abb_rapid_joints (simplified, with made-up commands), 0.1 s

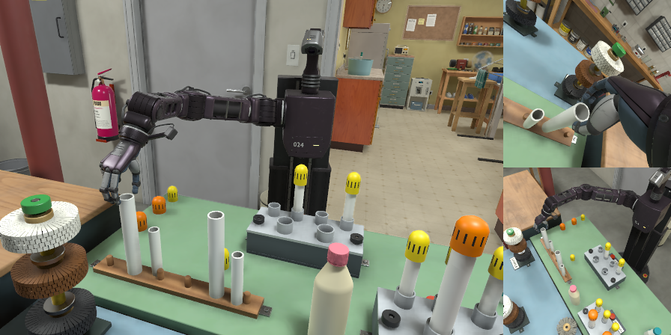R joints 107 50 -101 49 82 -64 23, 636 -444 1111, 0 0 -100, 93 -38 1, 44, tips 13 11 104, 20 67 105, 5 69 105, -8 34 55, -18 33 50. Torso joints 678. Base. Camera 1281 -122 1451, -93 -6 -37, -8 100 3
MoveAbsJ [106.7,50.0,-100.5,49.0,82.4,-63.9,23.0], v10, fine, tool0;
g_MoveTo 44.3;
Set_thumb [12.8,11.0,104.2];
Set_index [20.4,67.2,105.0];
Set_middle [5.3,68.5,105.3];
Set_ring [-7.9,33.6,55.3];
Set_little [-17.5,32.7,49.9];
Set_torso [677.9];
Set_base [0.0,0.0,0.0];

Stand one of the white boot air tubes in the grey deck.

MoveAbsJ [105.5,50.6,-100.5,50.1,82.0,-62.7,23.9], v60, fine, tool0;
g_MoveTo 36.9;
Set_thumb [12.8,14.8,104.2];
Set_index [20.4,62.3,105.0];
Set_middle [5.3,63.6,105.3];
Set_ring [-8.0,33.3,55.1];
Set_little [-17.7,32.9,49.7];
